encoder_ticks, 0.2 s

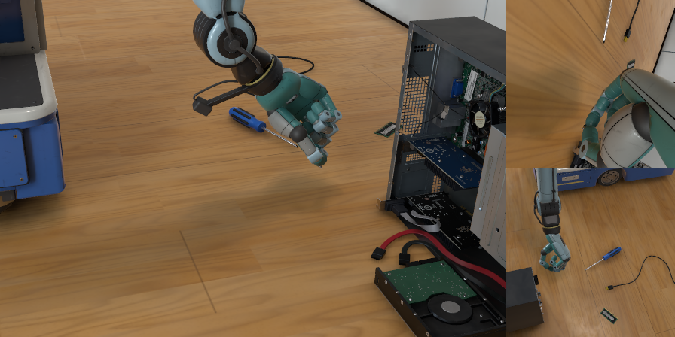R joints -79 84 44 42 -10 -33 -77, 395 668 58, 61 43 -66, -76 55 -35, 0, tips 21 46 128, 23 63 130, 8 53 77, -12 51 68, -26 49 62. Camera 1283 236 573, -83 29 -47, 32 95 3
1151,3001,2553,2524,1929,1674,1172,0,21,46,128,23,63,130,8,53,77,-12,51,68,-26,49,62

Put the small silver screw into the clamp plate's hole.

1149,3001,2560,2514,1932,1668,1029,1,21,49,127,23,59,128,8,53,77,-12,51,68,-25,49,62
